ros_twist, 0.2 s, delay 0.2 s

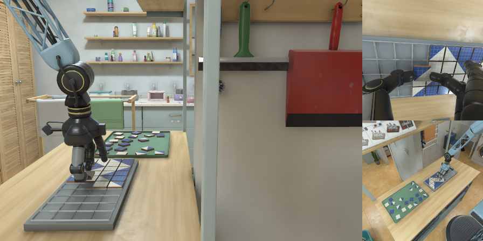R 684 -37 57, -2 14 -99, -13 98 14, 32, tips 0 -29 158, 30 105 171, 0 26 160, -30 105 171. Camera 1041 -839 364, -10 98 -18, 99 10 0

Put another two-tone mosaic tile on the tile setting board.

twist: {linear: {x: 0.002, y: 0.001, z: -0.026}, angular: {x: 0.00, y: 0.00, z: 0.00}}
gripper: {position: 0.017}
thumb: {thumb_x: 0.000, thumb_y: 0.000, thumb_z: 0.000}
index: {index_x: 0.000, index_y: 0.000, index_z: 0.000}
middle: {middle_x: 0.000, middle_y: 0.000, middle_z: 0.000}
ring: {ring_x: 0.000, ring_y: 0.000, ring_z: 0.000}
